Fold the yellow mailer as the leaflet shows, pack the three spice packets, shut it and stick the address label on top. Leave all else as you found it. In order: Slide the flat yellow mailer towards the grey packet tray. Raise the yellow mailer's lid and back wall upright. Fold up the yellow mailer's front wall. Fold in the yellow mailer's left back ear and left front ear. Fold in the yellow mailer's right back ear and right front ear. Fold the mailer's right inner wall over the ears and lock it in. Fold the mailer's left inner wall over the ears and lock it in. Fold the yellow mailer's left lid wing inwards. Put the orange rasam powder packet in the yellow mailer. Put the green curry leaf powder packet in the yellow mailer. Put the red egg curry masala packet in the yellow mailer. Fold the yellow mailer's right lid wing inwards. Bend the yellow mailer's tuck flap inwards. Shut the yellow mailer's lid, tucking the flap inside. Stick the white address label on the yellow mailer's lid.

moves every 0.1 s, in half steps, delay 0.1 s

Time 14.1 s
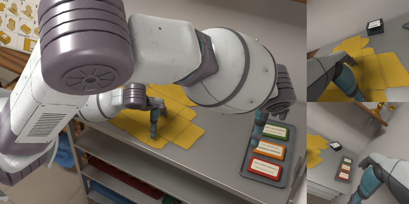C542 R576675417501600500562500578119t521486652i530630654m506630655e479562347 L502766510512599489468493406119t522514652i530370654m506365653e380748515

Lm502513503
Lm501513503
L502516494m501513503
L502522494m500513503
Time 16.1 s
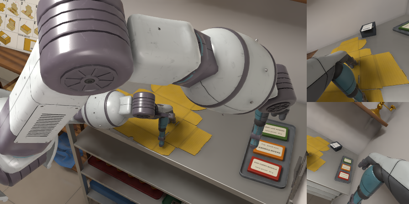C542 R576675417501600500562500578119t521486652i530630654m506630655e479562347 L510766501513599491468496405119t522514652i530370654m507374655e388747509

L509528508m501506502
L506528502m501501502
L504520498m501497502
L502510497m502495502
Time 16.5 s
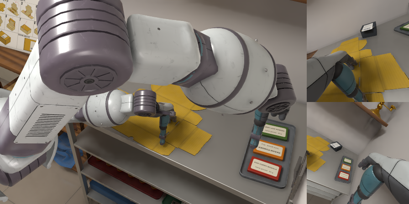C542 R576675417501600500562500578119t521486652i530630654m506630655e479562347 L511766503512599491468495405118t522514652i530370654m506381655e389746510

L501498498m502493501
L502484504m502491500
L510458528m501491499e511478519
L516438556m499495498e518462534
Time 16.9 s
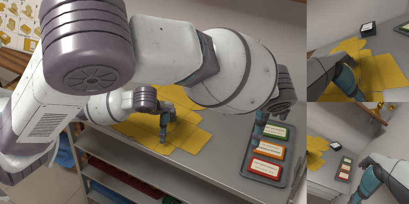C542 R577675417500600500562500578119t521486652i530630654m506630655e479562347 L512761505511598486467490406119t522514652i530370654m508372656e390745511

L515446579m498498498e513460538
L514466591e505466537
L514482598500498500500e501470534
L512492601502496501500e498472532
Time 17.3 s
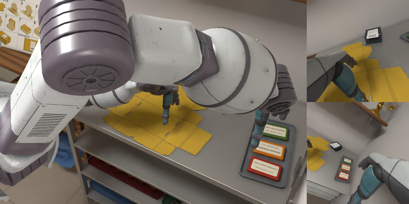C542 R576675417501600500562500578119t521486652i530630654m506630655e479562347 L515753520511598485467489406119t522514652i530370654m506370655e392738517

L508496604503494499500e496472531
L505494601503494499500
L501496599503494499500
L500498601504492501500
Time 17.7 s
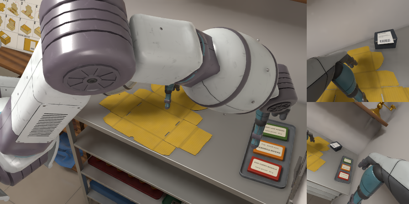C542 R576675417501600500562500578119t521486652i530630654m506630655e479562347 L517751542511598486470490405119t522514652i530370654m506370655e392732524

L499498603503490502500
L498498602503490502500e505466525
L496500600504488501500e504466527
L493500601506488502500
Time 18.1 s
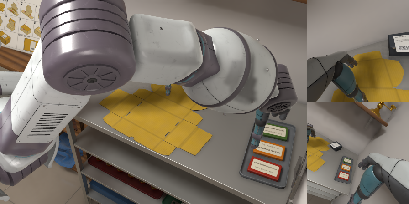C542 R576675417501600500562500578119t521486652i530630654m506630655e479562347 L516751567510599489478491403119t522514652i530370654m506370655e394723530

L493500601505488503500
L492498603503488502500
L491500600504488501500
L489500593506488502500
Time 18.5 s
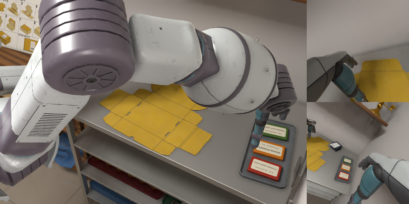C542 R576675417501600500562500578119t521486652i530630654m506630655e479562347 L515751589509599491487492401119t522514652i530370654m506370655e397715534

L493500558
L497500519
L500502500503498499500
hold
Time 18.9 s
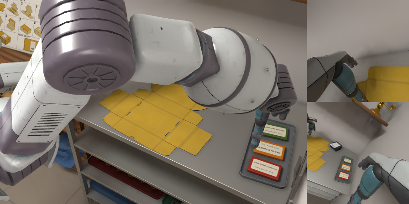C542 R576675417500600500562500578119t521486652i530630654m506630655e479562347 L514751596508599493490494401119t522514652i530370654m506370655e398712535

hold
hold
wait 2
R502502501
R502504501503500499500
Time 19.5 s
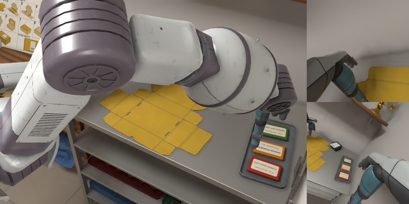C542 R576675417500600500562500578119t521486652i530630654m506630655e479562347 L514751596508599494491495401119t522514652i530370654m506370655e398713534

R502506504504498498500
R506508506504498498500
R506510509505498496500
R508512510508498496500e514516483
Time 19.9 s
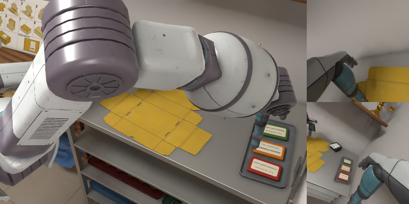C542 R577676418502600502562498579119t521486652i530630654m506630655e480564345 L514751596508599494491495401119t522514652i530370654m506370655e398713534

R507512512508496496500
R508514513509496494500
R509516516512498493500
R511520517512498493500e522532467
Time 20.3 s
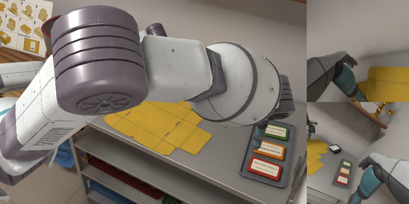C542 R579679421505600507560491580119t521486652i530630654m506630655e483568340 L514751596508599494491495401119t522514652i530370654m506370655e398712534

R511520517510498492500e524534471
R511522519511498491500e525540466
R512522522514498490500e528548461
R512524522514498490500
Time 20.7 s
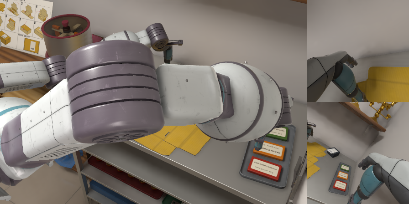C542 R581683425511598515558481580119t521486652i530630654m506630655e488575333 L514751596508599494491495401119t522514652i530370654m506370655e398712534

R513524523514500490500
R512526525511500491500
R511526527511502491500
R508526527512502489500
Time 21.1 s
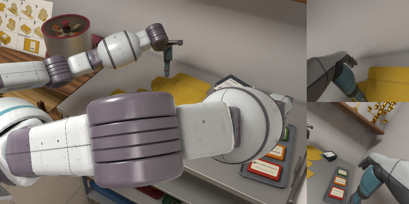C542 R584688430517595524556470578119t521486652i530630654m506630655e495587325 L514751596508599494491495401119t522514652i530370654m506370655e398712534

R507528529511502491500
R507530529511504491500e532580466
R506530530510504492500e530586465
R503532531507504493500e530592469
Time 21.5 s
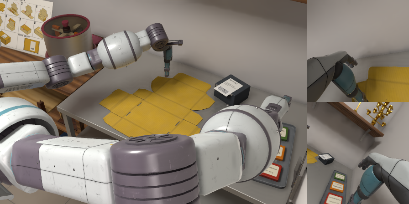C542 R587694437524592531555460574119t521486652i530630654m506630654e501601318 L514751596509599494491495401119t522514652i530370654m506370655e398712534

R501532532507506493500
R497534534506506494500e529594478
R494532534503506495500e529598485 L500498500
R491534535502504497500e525596488
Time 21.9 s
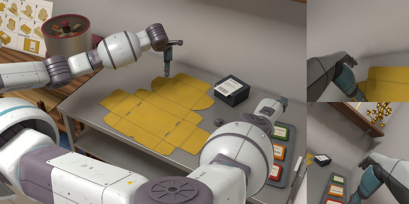C542 R587701445530589535556454569119t521486652i530630654m506630655e509625312 L514750596509599494491495401119t522514652i530370654m506370655e398712534

R487538537501504498500e525600495
R483536539499504497500e523600501
R478538541497504501500e521600504
R474538540496502502500e520598513
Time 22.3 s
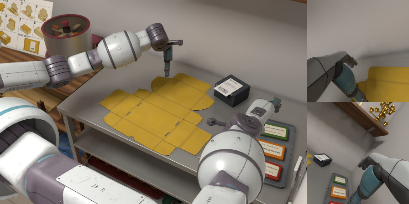C542 R584709452532589533557454568119t521486652i530630654m506630655e514647312 L514751596508599494491495401119t522514652i530370654m506370655e398712534

R470538538495500504500
R465540539492500504500
R459540540491498506500
R454540541490496508500
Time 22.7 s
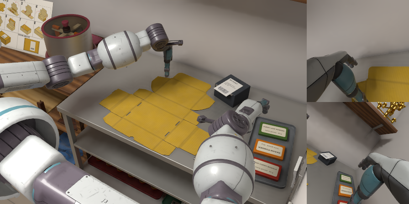C542 R578717460530591530559458569119t521486652i530630654m506630655e516662315 L514751596508599494491495401119t522514652i530370654m506370655e398712534

R450538539487494508500
R443538539486490510500
R439536538486488510500
R436532539486486510500e505576544
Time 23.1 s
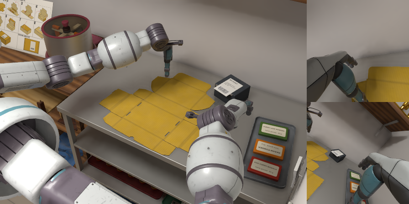C542 R565726469522595522557469576119t521486652i530630654m506630655e519684324 L514751596508599494491495401119t522514652i530370654m506370655e398712534

R434526538486484510500e502576544
R431524536486484510500e501570546
R432518534487482508500e501560546
R431516531487480508500e499558545
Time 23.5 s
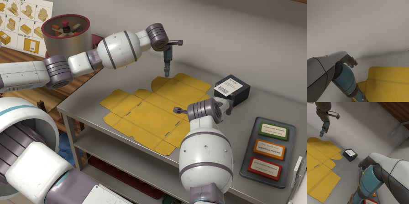C542 R553731476514598515551480584119t521486652i530630654m506630654e519695331 L514751596508599494491495401119t522514652i530370654m506370655e398712534

R435510529488480507500e499552545
R436508527490480508500e497548544
R439506524491480506500e496544543
R442502522491480506500e497538541
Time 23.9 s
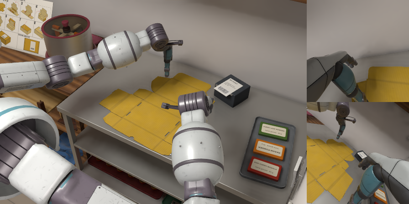C542 R536734482506600508537491592119t521486652i530630654m506630655e519709343 L514751596508599494491495401119t522514652i530370654m506370655e398712534

R447502518492480504500e496534538
R453500517494482506500e496530536
R457498515495484504500e495528533
R462496513496484502500e496522531
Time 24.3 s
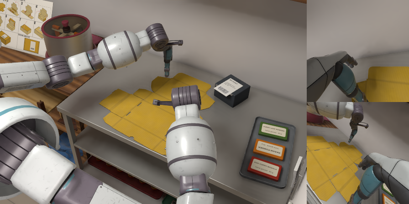C542 R526735486502600504525496597119t521486652i530630654m506630655e518714349 L514751596508599494491495401119t522514652i530370654m506370655e398713534

R467498510496486502500e497520527
R474498507496490502500e497514522
R479498506496492502500e498512518
R485496504499494502500e498508513
